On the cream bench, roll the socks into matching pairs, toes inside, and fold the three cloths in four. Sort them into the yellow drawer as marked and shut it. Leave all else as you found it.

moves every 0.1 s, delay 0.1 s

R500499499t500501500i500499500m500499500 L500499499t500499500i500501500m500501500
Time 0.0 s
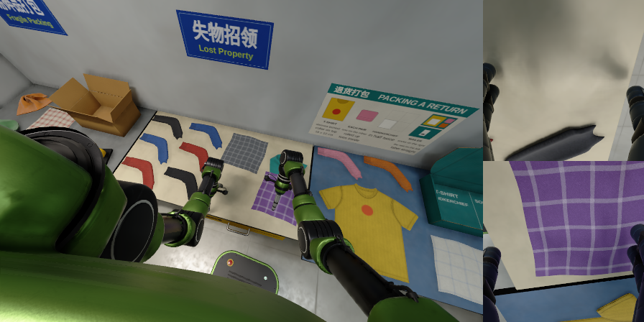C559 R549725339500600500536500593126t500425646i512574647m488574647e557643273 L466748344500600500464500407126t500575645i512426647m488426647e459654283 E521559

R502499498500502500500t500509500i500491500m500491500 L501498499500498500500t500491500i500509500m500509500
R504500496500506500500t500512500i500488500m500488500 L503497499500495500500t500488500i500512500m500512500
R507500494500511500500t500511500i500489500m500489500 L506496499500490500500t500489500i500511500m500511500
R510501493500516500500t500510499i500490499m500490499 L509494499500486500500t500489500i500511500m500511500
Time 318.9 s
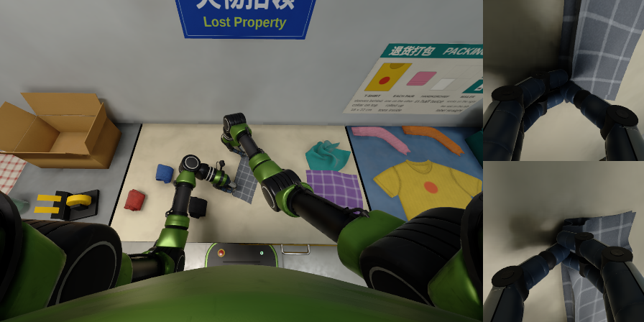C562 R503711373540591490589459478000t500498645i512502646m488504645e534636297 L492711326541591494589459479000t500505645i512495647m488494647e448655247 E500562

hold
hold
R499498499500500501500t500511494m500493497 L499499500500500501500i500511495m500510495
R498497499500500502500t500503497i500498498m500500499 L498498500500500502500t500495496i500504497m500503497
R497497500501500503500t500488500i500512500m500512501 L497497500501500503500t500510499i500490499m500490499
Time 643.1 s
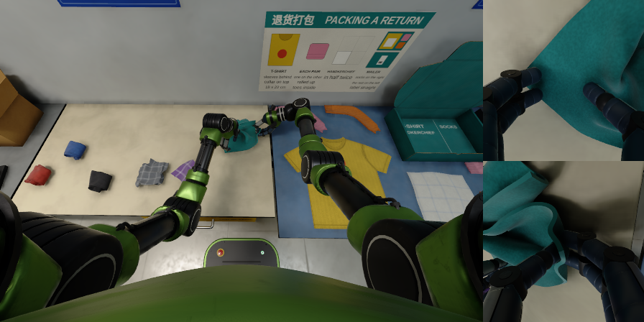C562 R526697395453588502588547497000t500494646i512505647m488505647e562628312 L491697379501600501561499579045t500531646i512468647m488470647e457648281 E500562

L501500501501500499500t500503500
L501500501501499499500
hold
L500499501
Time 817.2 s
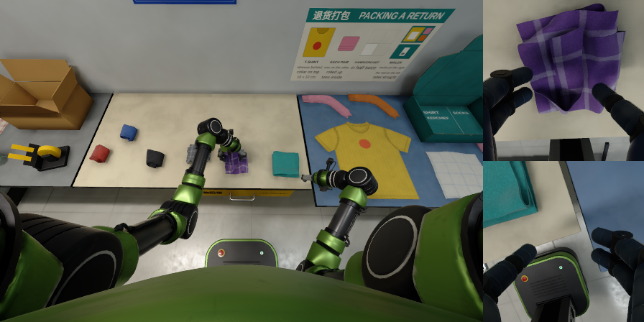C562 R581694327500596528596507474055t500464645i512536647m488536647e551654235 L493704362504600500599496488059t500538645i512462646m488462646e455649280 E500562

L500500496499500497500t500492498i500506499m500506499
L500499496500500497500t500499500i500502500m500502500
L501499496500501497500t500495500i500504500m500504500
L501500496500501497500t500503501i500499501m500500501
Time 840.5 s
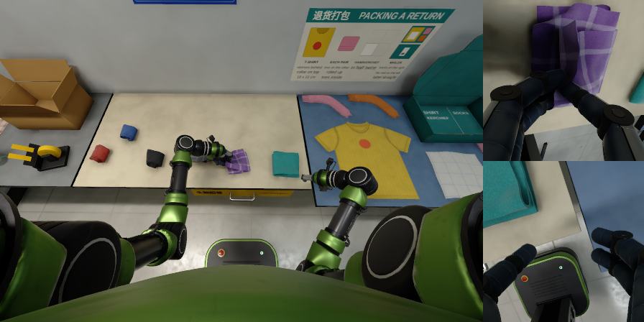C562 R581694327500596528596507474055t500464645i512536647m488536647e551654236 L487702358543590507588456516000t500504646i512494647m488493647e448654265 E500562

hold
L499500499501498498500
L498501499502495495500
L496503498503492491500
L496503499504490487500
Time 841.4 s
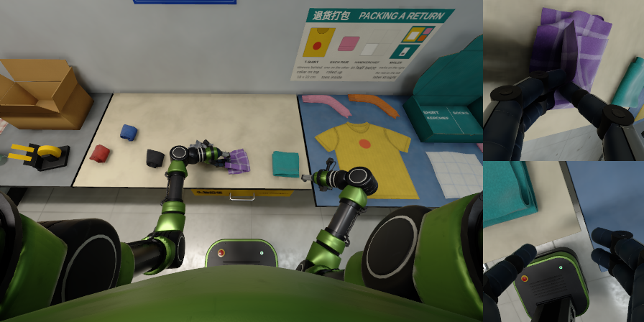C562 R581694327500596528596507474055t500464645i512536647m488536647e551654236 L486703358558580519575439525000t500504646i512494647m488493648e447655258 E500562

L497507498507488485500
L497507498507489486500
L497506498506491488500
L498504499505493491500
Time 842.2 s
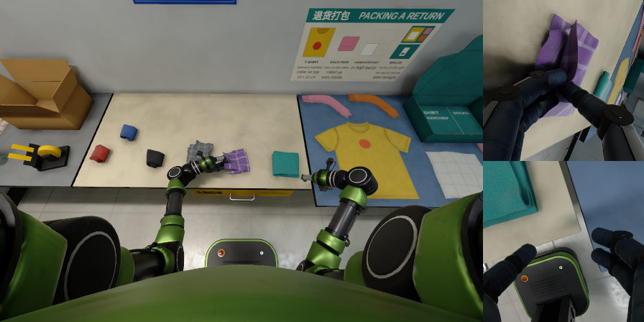C562 R581694327500596528596507474055t500464645i512536647m488536647e551654236 L485707358570559540551419530000t500503646i512494647m488493648e447655251 E500562

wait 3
L500498499i500510495m500511495
Lt500495496i500504497m500504497
L500497499t500510499i500491499m500492499
L500497499t500518499i500483499m500484499
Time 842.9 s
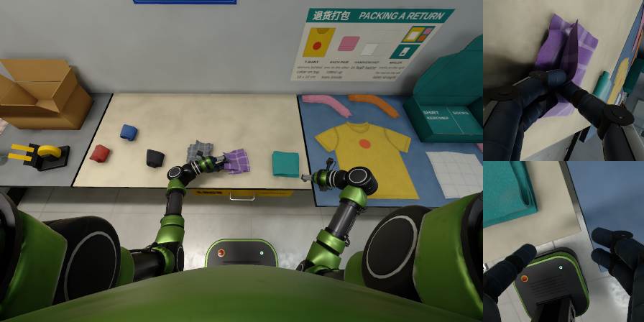C562 R581694327500596528596507474055t500464645i512536647m488536647e551654236 L485706358570559540551419530000t500504646i512493647m488493647e447655251 E500562

L500496499t500522500i500482500m500483500
L500496499i500487500
Lt500507500i500494500m500494500
L500497499i500499500m500499500
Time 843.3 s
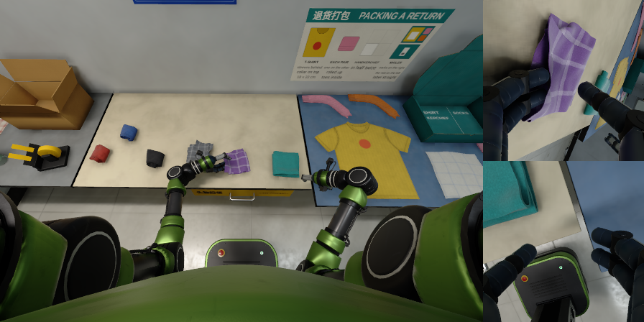C562 R581694327500596528596507474055t500464645i512536647m488536647e551654236 L485705358570559540551419530031t500525645i512476646m488477647e447655251 E500562

L500497499
L499496499
hold
hold
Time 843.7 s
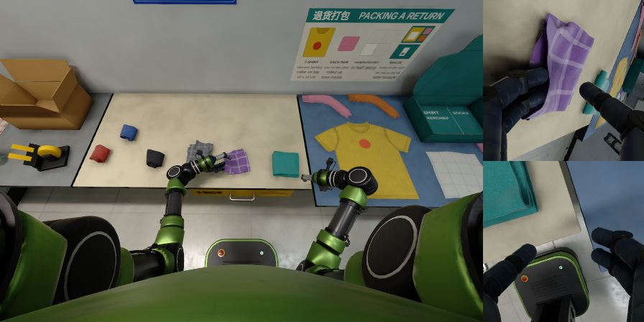C562 R581694327500596528596507474055t500464645i512536647m488536647e551654236 L485704358570559540551419530032t500525645i512476646m488476647e447655250 E500562

hold
L497498498
L494497496499500501500
L488496494498500503500
L485495492498500504500
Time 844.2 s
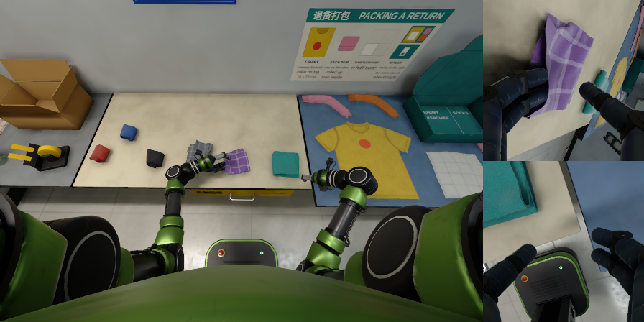C562 R581694327500596528596507474055t500464645i512536647m488536647e551654236 L484704358570560540551420530032t500525645i512476646m488476647e447655250 E500562

L482493491497500505500
L483492490496501507500
L484489491495503509500
L485487493494504511500
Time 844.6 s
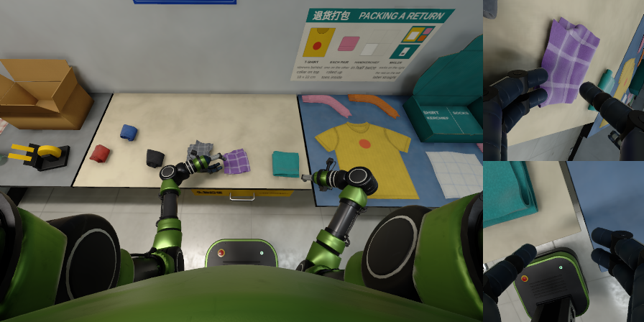C562 R581694327500596528596507474055t500464645i512536647m488536647e551654236 L478702355566565538556424533032t500525645i512476646m488476647e448655247 E500562

L485486495494505512500
L485486497493505513500
L484487501494507514500
L484487506495508514500
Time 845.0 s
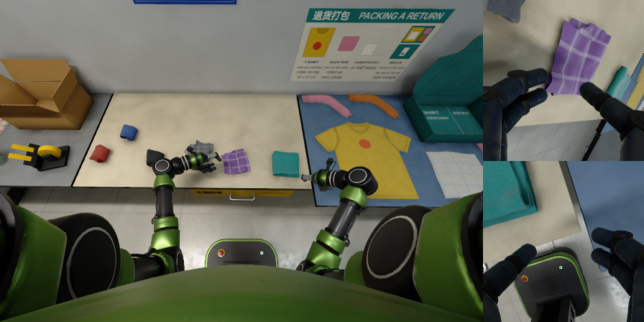C562 R581694327500596528596507474055t500464645i512536647m488536647e551654236 L473698353558576529568435535032t500525645i512476646m488476647e448655247 E500562

L484489510495509513500
L485490512495508513500
L486491513496508513500
L486491512496509513500
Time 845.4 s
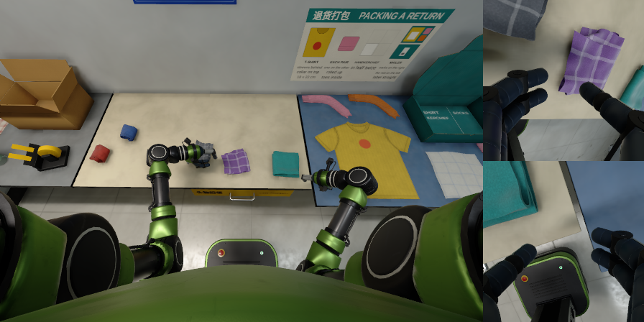C562 R581694327500596528596507474055t500464645i512536647m488536647e551654236 L467694356547586519581449531032t500525645i512476646m488476647e446655256 E500562

L486491512496509512500
L486491512496509512500
L486491513496508512500
L486491513496508512500
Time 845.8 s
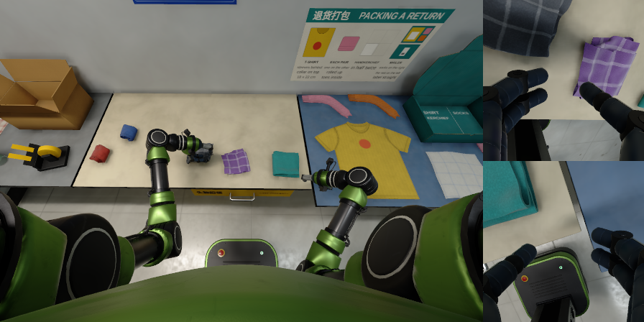C562 R581694327500596528596507474055t500464645i512536647m488536647e551654236 L462692360535593510590464524032t500525645i512476646m488476647e444653266 E500562

L488493511496507511500
L491494508497505509500
L495496504499503505500
hold
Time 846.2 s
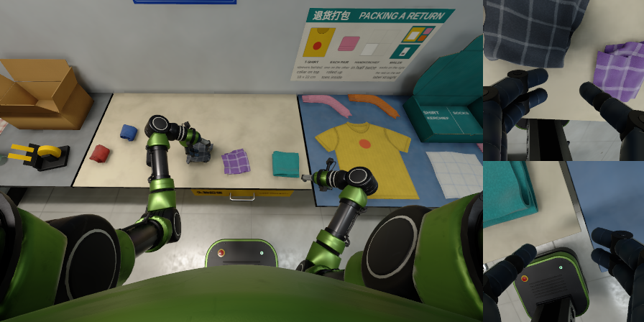C562 R581694327500596528596507474055t500464645i512536647m488536647e551654235 L457689364522597503596477517032t500525645i512476646m488476647e443651275 E500562

hold
hold
L497501502499498501500
L494503506499495502500
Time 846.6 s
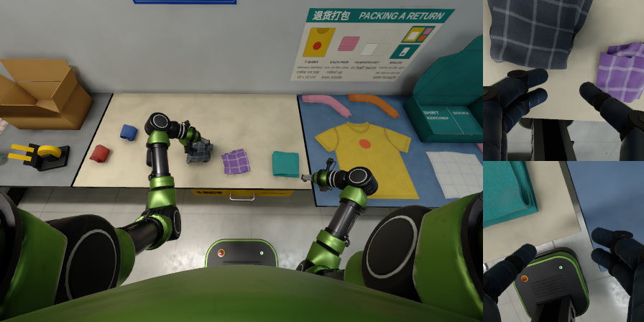C562 R581694327500596528596507474055t500464645i512536647m488536647e551654236 L456689365521598503596479516032t500525645i512476646m488476647e443651276 E500562

L490505512498491503500
L487506515498488504500
L485507517498487505500
L485507518498486506500
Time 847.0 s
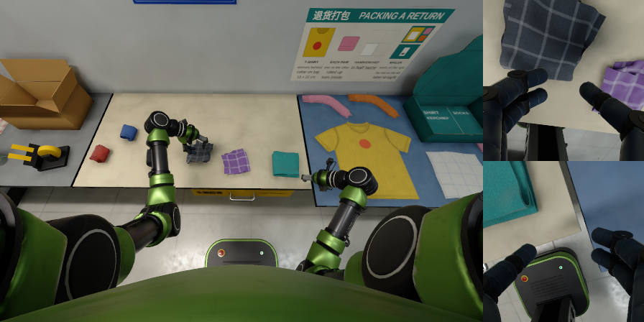C562 R581694327500596528596507474055t500464645i512536647m488536647e551654235 L453691369517599502595483527032t500525645i512476646m488476647e442650278 E500562

L485508518498486506500
L485507519498486506500
L485507519499486506500
L485507518499486506500
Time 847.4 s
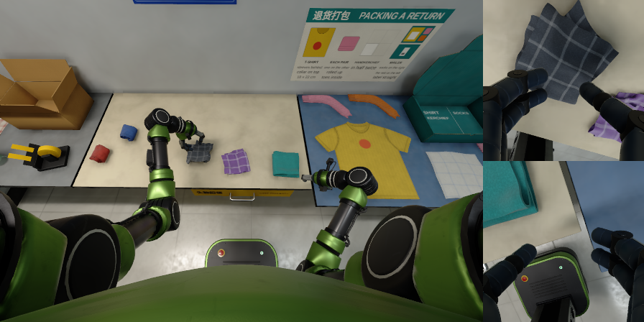C562 R581694327500596528596507474055t500464645i512536647m488536647e551654235 L447694376509600502590491543032t500525645i512476646m488476647e441648282 E500562

L485507518498486505500
L485507518498486505500
L488506515499488505500
L491504511499491504500
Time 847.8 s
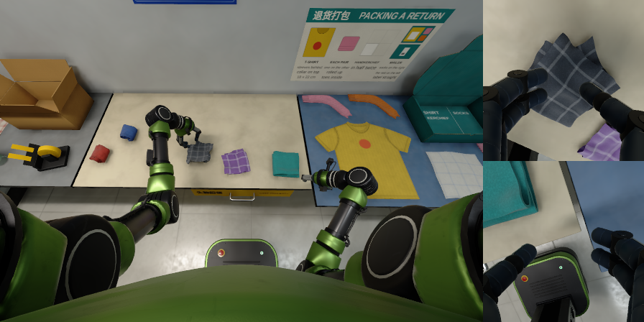C562 R581694327500596528596507474055t500464645i512536647m488536647e551654235 L442697383503600500581498558032t500525645i512476646m488476647e441646287 E500562

L495502506
L497500502500498501500
hold
hold
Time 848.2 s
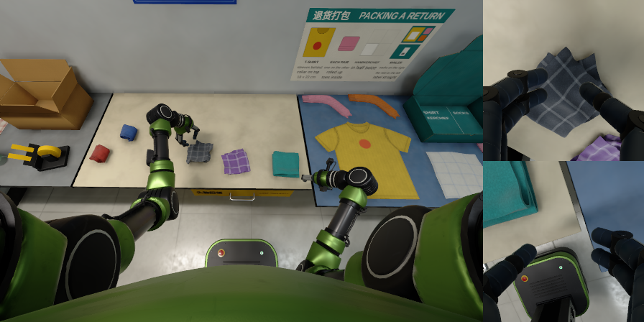C562 R581694327500596528596507474055t500464645i512536647m488536647e551654235 L440698385500600499578500563032t500525645i512476646m488476647e441645289 E500562

hold
L501502501500501500500t500502500i500498500m500498500
L501505502500503500500
L501509504500505501500
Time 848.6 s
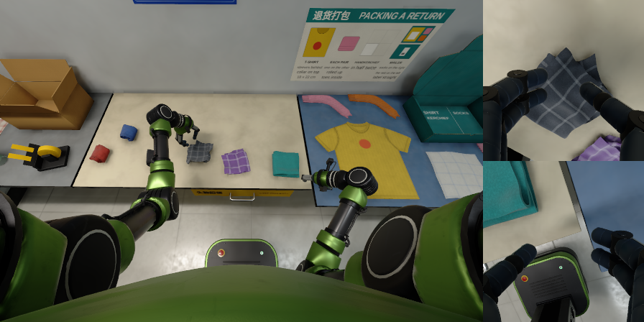C562 R581694327500596528596507474055t500464645i512536647m488536647e551654235 L440698385500600499578500562033t500526645i512476646m488476647e441645289 E500562

L501513505500507501500
L501515505499508501500
L501515506499508501500
L501514506499508502500
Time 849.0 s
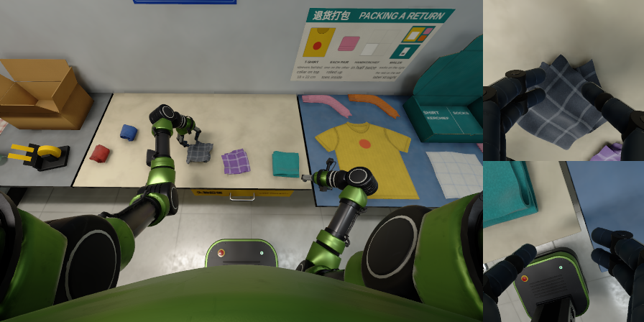C562 R581694327500596528596507474055t500464645i512536647m488536647e551654235 L440703387499600498583502556035t500527645i512474646m488475647e440643292 E500562

L501514505500508501500
L501515503500506501500
L501515501
L500513500
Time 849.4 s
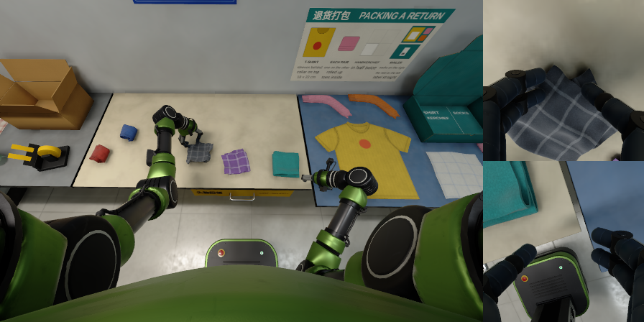C562 R581694327500596528596507474055t500464645i512536647m488536647e551654235 L440709389497600498587503548035t500527645i512474646m488474647e440641297 E500562

L500510499
L500506499
hold
hold
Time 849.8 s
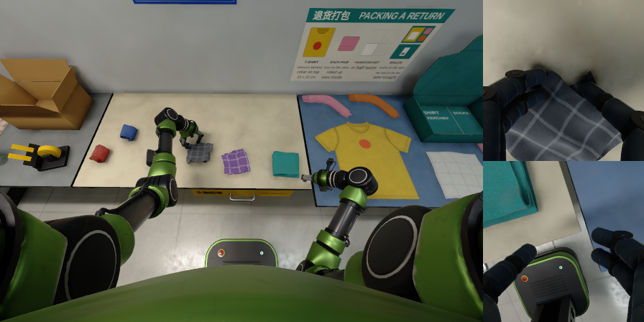C562 R581694327500596528596507474055t500464645i512536647m488536647e551654235 L440712389497600498588503548035t500527645i512474646m488475647e440640298 E500562

hold
hold
L500501499
hold
L500502499t500500501
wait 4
L498502498500498500500t500495500i500508500m500508500
L497502498499496501500i500510500m500510500
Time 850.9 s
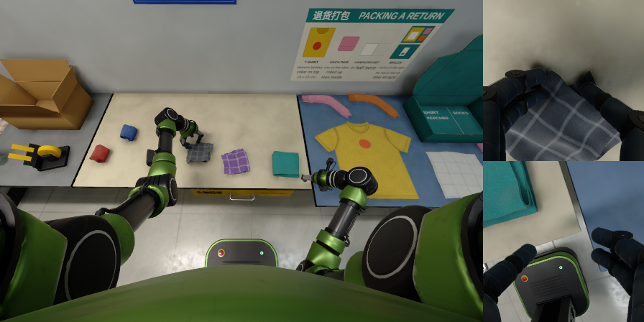C562 R581694327500596528596507474055t500464645i512536647m488536647e551654236 L440712390498600498588503548034t500526646i512474646m488474647e440640298 E500562

L496502497499493501500t500494500i500505500m500505500
L495501497499491501500t500495500i500505500m500505500
L495502497500489501500t500495500
L494502497499488501500t500496499i500503499m500503499
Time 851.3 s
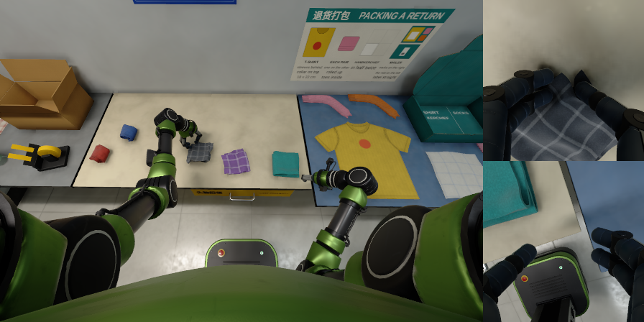C562 R581694327500596528596507474055t500464645i512536647m488536647e551654235 L439712389497600497583504555020t500520646i512482646m488483646e440640297 E500562

L494502497499486501500t500492497i500507498m500506498
L494501497499483501500t500490496i500509497m500508497
L494501498500482501500m500507498
L495500498500481501500m500505499
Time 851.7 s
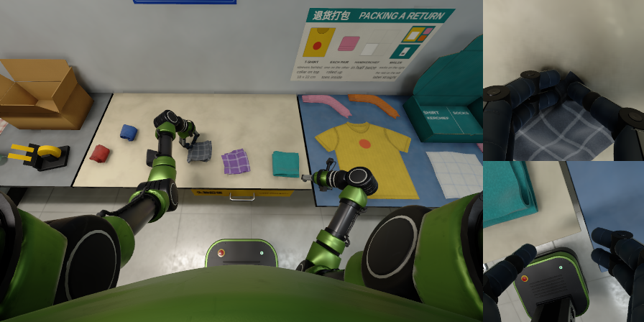C562 R581694327500596528596507474055t500464645i512536647m488536647e551654235 L437712389497600496572505569004t500511643i512490644m488489644e440642295 E500562

L497501498500485501500t500499500i500502500m500502500
L498501499500491501500t500502501i500499501m500499501
L499502499t500503502i500498502m500498502
L500502499500499500500t500504502i500497501m500497502
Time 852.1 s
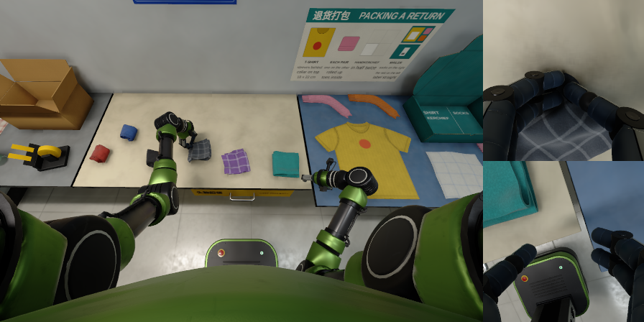C562 R581694327500596528596507474055t500464645i512536647m488536647e551654236 L436713389497600495560506580000t500509642i512492644m488492644e441643293 E500562

Lt500504502i500497501
Li500498501m500497502
hold
Lt500504502i500499501m500496502
L500501498t500505502i500498501m500495502
L500499498t500508502i500494501m500491502
L500496498t500512502i500489501m500487502
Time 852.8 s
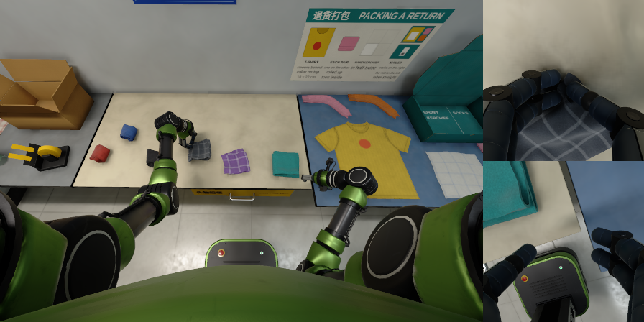C562 R581694327500596528596507474055t500464645i512536647m488536647e551654236 L436712389497600495559506580006t500512644i512488646m488490645e441643293 E500562

L500494498t500512501i500489500m500487501
L500492499t500510501m500489501
L500490499t500504500m500495500
L500489499
